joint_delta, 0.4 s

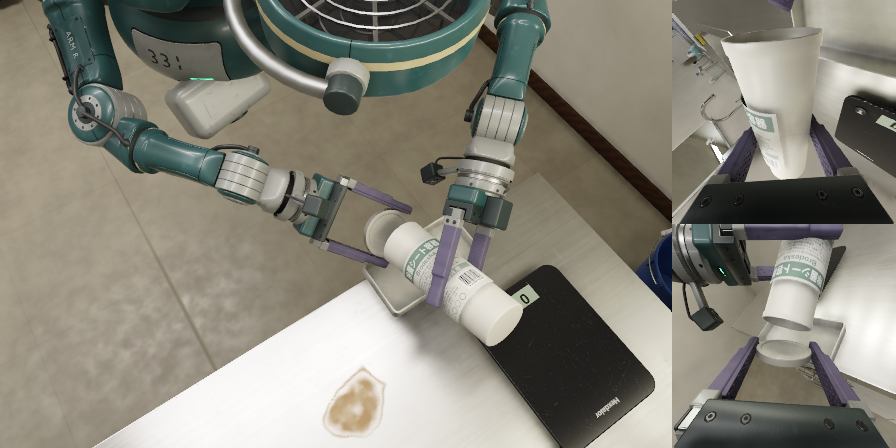R joints 64 -21 -78 63 -101 39 12, 259 323 71, -7 87 -49, 84 -22 -50, 73. L joints 90 118 -99 124 -99 19 -122, 352 411 120, 89 -7 -45, -32 61 -72, 62. Torso joints 549. Camera 576 310 736, -43 -9 -90, -21 98 0

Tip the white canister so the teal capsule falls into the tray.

R500500500501499500501490 L601570431594234499620490
